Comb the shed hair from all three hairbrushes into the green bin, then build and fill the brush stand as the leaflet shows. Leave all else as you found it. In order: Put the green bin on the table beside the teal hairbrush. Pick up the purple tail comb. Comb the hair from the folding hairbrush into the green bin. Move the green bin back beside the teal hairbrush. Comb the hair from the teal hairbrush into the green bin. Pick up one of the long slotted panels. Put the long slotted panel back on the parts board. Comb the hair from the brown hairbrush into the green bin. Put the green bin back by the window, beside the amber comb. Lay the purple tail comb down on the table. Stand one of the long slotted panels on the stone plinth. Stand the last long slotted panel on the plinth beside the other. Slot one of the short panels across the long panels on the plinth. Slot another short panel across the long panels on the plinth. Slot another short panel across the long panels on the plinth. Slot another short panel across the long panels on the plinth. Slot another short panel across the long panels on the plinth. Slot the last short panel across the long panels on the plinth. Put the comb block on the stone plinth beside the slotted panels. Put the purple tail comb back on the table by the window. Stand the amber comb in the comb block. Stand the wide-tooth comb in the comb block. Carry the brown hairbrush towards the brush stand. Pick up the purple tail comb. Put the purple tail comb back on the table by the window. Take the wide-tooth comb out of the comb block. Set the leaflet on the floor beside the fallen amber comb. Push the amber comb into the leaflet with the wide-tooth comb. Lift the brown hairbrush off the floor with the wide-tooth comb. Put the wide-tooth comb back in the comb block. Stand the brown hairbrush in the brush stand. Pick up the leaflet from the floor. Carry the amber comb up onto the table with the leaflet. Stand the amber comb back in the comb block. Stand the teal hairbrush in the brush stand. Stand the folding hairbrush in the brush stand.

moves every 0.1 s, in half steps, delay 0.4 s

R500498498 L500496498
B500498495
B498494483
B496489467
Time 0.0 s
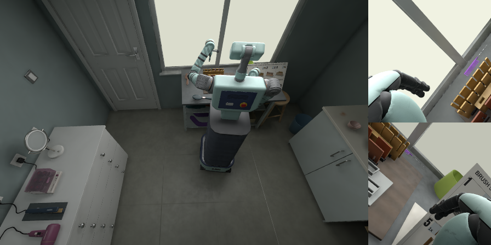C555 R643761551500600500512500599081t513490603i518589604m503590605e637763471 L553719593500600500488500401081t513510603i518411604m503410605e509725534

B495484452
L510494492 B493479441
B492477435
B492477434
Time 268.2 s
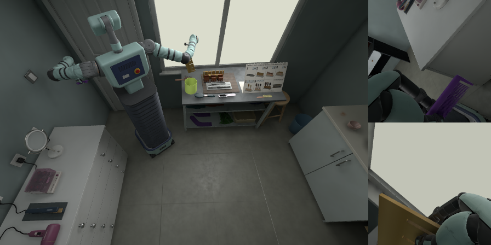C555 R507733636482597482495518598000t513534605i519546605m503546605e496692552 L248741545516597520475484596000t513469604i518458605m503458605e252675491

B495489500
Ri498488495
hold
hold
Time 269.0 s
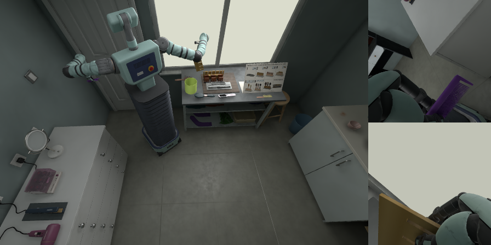C555 R528733641482597482495518598000t513534605i519546606m503546605e520692557 L268741550516597520475484596000t513469604i518459605m503458605e275676497

hold
hold
R503498500
R512502501
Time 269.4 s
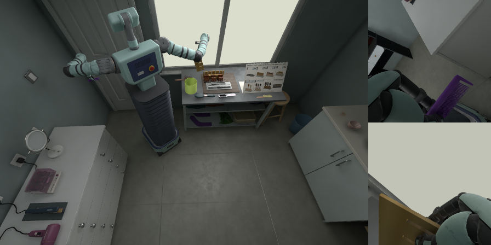C555 R530735642481596481495518598000t513534605i519546606m503546605e519692558 L270740551515597520475485596000t513469604i518459605m503458605e275676498

R522504503498500499500
R531508505500500497500
R534510504500500497500
R535508502498500496500
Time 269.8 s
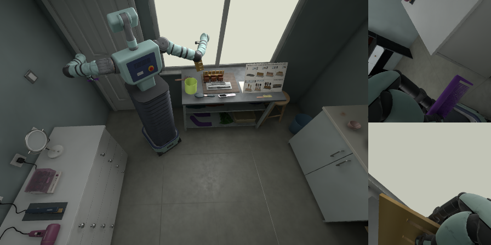C555 R529735642481596482495518598000t513534605i519546606m503546605e519692558 L269740550516597520475484596000t513469604i518459605m503458605e275676498

R535508502
R535508502501500496500
R537508504499500494500
R537510504
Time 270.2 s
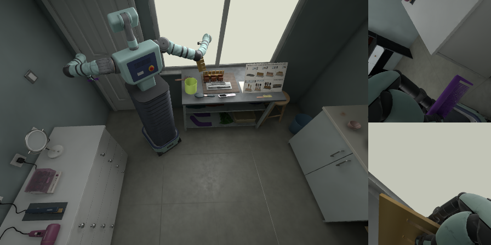C555 R535737643482596481495519598000t513534605i519546606m503546605e519693561 L270740551516597520475484596000t513469604i518459605m503458605e275676498

R537510504498500496500
R537508504
R535508502498500496500
R529506503
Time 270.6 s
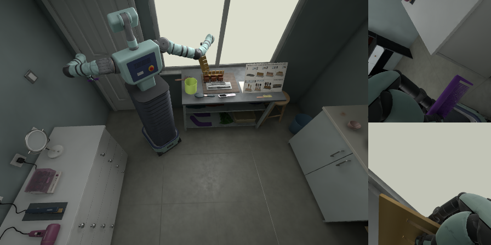C555 R545740644485597480495520598000t513534605i519546606m503546605e519692567 L270740551516597520475484596000t513469604i518459605m503458605e275676498

R520502502501502496500
R514500500
hold
hold
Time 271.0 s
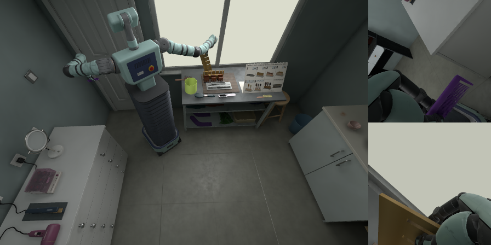C555 R553743645486597478495522598000t513534605i519546606m503546605e518691574 L270740551516597520475485596000t513469604i518459605m503458605e275676498

hold
R501500498
R502504501500498500500
R502506501
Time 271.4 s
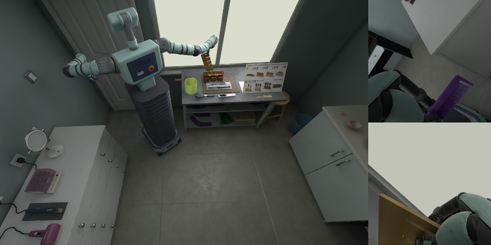C555 R555744645487597478497521598000t513534605i519546606m503546605e517691577 L270740551516597520475485596000t513469604i518459605m503458605e275676498

R502510501
R502508501
R502504501
hold
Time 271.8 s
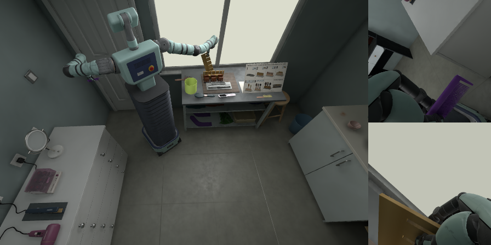C555 R556745646488597478496521598000t513534605i519546606m503546605e517691579 L270740551516597520475484596000t513469604i518459605m503458605e275676498

R500498497
hold
hold
Rt502521491m501493497
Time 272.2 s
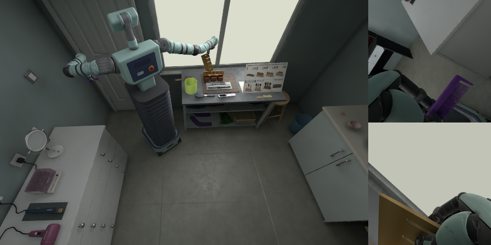C555 R556747646488597478496521598000t513534604i519546606m503546605e516691581 L270740551516597520475485596000t513469604i518459605m503458605e275676498

hold
R500498500
hold
R498500499
hold
R500500497
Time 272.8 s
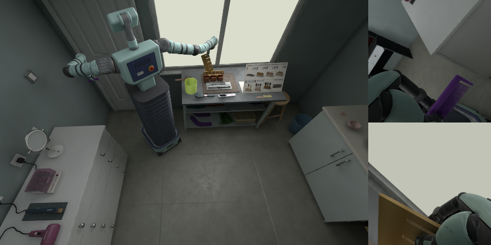C555 R556747646488597478496521598000t513534604i519546606m504546606e516691581 L270740551516597520475485596000t513469604i518459605m503458605e275676498

R500502497
R501504498
R501506496
R501504491503500500500
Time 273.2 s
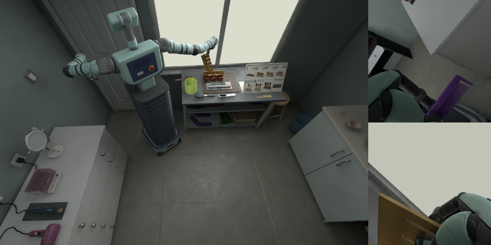C555 R556747647488597478496521598000t513534604i519546606m504546606e515691582 L270740551516597520475485596000t513469604i518459605m503458605e275676498

R502504487504500501500
R503506482504500501500
R503506482506500499500
R501506484507500500500 L503496500
R501506484
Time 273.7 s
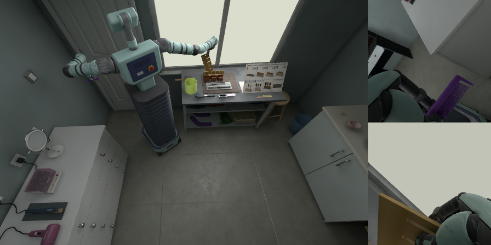C555 R556747647488597479496520598000t514534604i519546606m504546606e516692581 L269740551516597520475485596000t513469604i518459605m503458605e275676498

R502508490502500501500
hold
hold
R502506497
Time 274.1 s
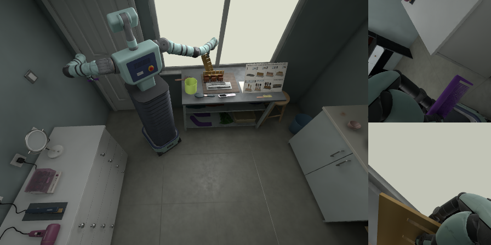C555 R556747644489598484496515599000t514534604i519546606m504546606e516694575 L269740550516597520475484596000t513469604i518459605m503458605e275676498

R502504497
R502502497
R501500496
R501498496
R500496497
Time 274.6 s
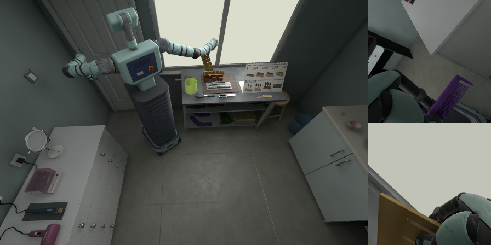C555 R556747643488598485496514599000t514534604i519546606m504546605e517694574 L269740551516597520475484596000t513469604i518459605m503458605e275676498

hold
hold
hold
hold
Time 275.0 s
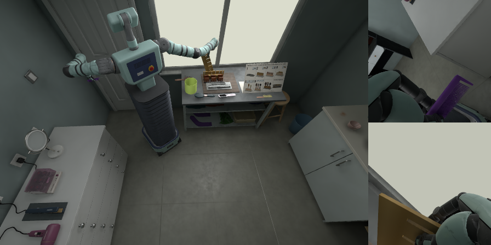C555 R556747643488598485496515599000t513534604i519546606m504546606e517694573 L270740551516597520475485596000t513469604i518459605m503458605e275676498

R500496500
hold
hold
R500494497
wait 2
